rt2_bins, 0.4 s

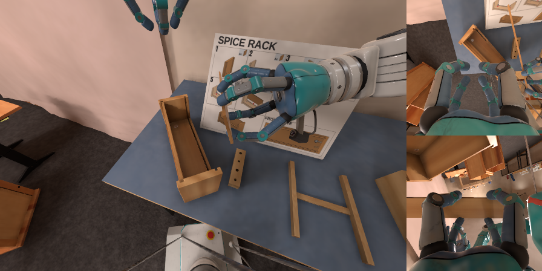R 317 -64 246, 7 94 -33, -44 33 84, 62, tips 0 -37 123, 37 0 123, 0 38 123, -39 0 123. L 455 39 332, 9 5 -100, 23 -97 -3, 27, tips 0 20 123, 19 0 123, 0 -20 123, -20 0 123. Base. Head -5 52. Camera 151 -7 395, 61 -5 -79, -9 -100 0

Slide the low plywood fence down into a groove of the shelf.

0 157 172 143 184 75 172 159 128 128 128 128 128 128 128 128 128 128 127 128 132 123 132 123 140 22 201 128 128 128 128 128 128 128 128 128 128 128 128 128 128 128 128 128
